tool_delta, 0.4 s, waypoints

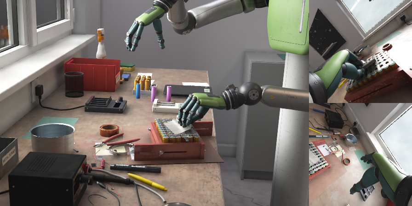R -17 243 1553, 0 100 0, -86 0 -51, 96, tips 15 -12 123, 21 106 124, 4 106 125, -13 107 122, -28 104 102. L 102 441 1347, -60 80 -9, 79 61 11, 0, tips 15 -40 124, 21 -53 126, 4 -52 125, -13 -48 122, -28 -49 110. Camera 529, 1 27 96, 100 -3 0

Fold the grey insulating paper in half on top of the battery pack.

R500500500 L500500495500500500526t500517500i500483500m500484500r499477500l500478500
